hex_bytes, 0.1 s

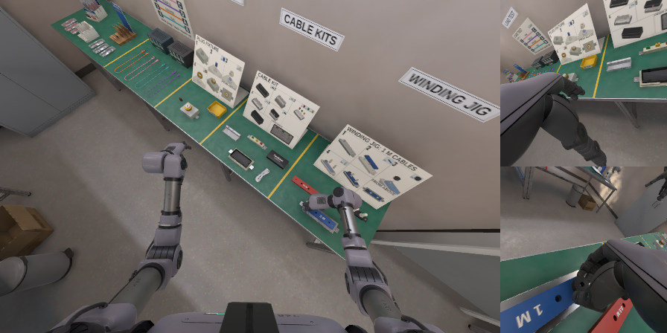R 329 920 119, 1 100 -1, -100 1 7, 22, tips 14 27 124, 22 64 125, 5 63 125, -12 41 58, -27 37 54. L -309 732 327, 0 100 0, -2 0 -100, 96, tips 15 12 123, 26 -105 124, 5 -106 125, -16 -106 122, -40 -102 103. Base. Camera 968, 0 93 36, 100 0 0

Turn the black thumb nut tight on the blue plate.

80180380D812803AAEEEC8008008008007F38018008008007FE80A7EB800800800800800800800800800000800800800800800800800800800800800800800800800800800800
